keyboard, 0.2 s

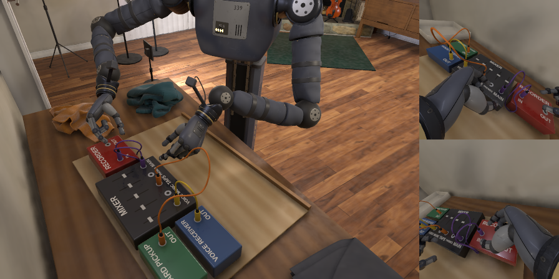R -290 525 684, 56 62 -55, -72 3 -70, 26, tips 15 19 124, 15 75 126, 6 44 71, -10 41 62, -21 39 57. L -128 534 626, -78 63 2, 1 -3 100, 28, tips 15 -18 124, 15 -77 125, 7 -44 71, -10 -42 63, -22 -39 56. Base. Camera 639, 0 62 78, 100 0 0

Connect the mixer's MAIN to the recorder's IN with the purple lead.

R> d5 r21 w20 z11 middle 0 0 2 ring 0 0 1 little 0 0 1 L> d29 r11 w20 z8 middle -1 0 3 ring 0 1 1 little 1 0 1
